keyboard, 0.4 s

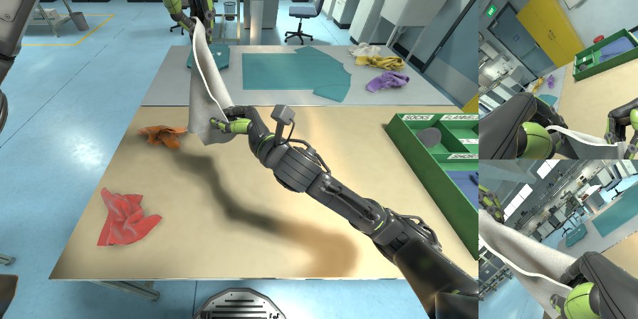R -55 296 368, -94 16 29, 29 -1 96, 0, tips 14 43 122, 16 59 125, 4 58 124, -12 53 121, -28 55 109. L -75 144 424, 20 98 7, -89 21 -41, 0, tips 17 -50 121, 23 -59 127, 3 -53 124, -13 -50 122, -27 -52 109. Base. Head 0 50. Camera 1440, 0 77 64, 100 0 0

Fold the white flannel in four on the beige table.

R> d41 f3 w1 q2 l12 x1 L> d3 f17 s5 k2 q10 l2
